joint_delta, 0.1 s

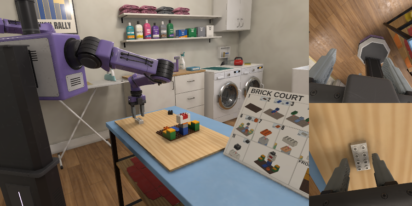R joints 45 66 111 113 38 93 -25, 424 -283 60, 0 0 -100, 69 -73 0, 46. L joints 153 49 36 102 -23 -102 64, 479 293 387, 0 0 -100, 0 -100 0, 94. Torso joints 817. Camera -642 -679 444, 93 25 -27, 24 -97 -6

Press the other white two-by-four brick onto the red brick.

R492492495483498483501500
